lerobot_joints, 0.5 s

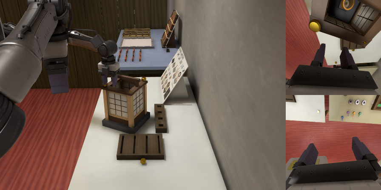R joints 109 57 -74 134 121 -105 77, 319 -227 590, 0 0 -100, 9 -100 0, 94. L joints 62 71 -74 111 79 -82 -78, 445 396 298, -1 -2 -100, 89 -45 0, 42. Torso joints 475. Base. Camera 435 -863 854, 12 88 -45, 99 -15 -2
{"right_j1.pos": 109.1, "right_j2.pos": 57.0, "right_j3.pos": -74.0, "right_j4.pos": 134.3, "right_j5.pos": 120.7, "right_j6.pos": -104.7, "right_j7.pos": 77.5, "right_grip.pos": 100, "left_j1.pos": 61.7, "left_j2.pos": 71.0, "left_j3.pos": -74.3, "left_j4.pos": 110.5, "left_j5.pos": 78.8, "left_j6.pos": -82.4, "left_j7.pos": -77.6, "left_grip.pos": 45, "t1.pos": 474.8, "forward.pos": 0.0, "left.pos": 0.0, "turn_left.pos": 0.0}

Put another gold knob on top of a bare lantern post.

{"right_j1.pos": 109.1, "right_j2.pos": 57.0, "right_j3.pos": -74.0, "right_j4.pos": 134.3, "right_j5.pos": 120.7, "right_j6.pos": -104.6, "right_j7.pos": 77.4, "right_grip.pos": 100, "left_j1.pos": 58.3, "left_j2.pos": 51.3, "left_j3.pos": -76.8, "left_j4.pos": 101.8, "left_j5.pos": 69.1, "left_j6.pos": -81.7, "left_j7.pos": -60.2, "left_grip.pos": 45, "t1.pos": 474.8, "forward.pos": 0.0, "left.pos": 0.0, "turn_left.pos": 0.0}
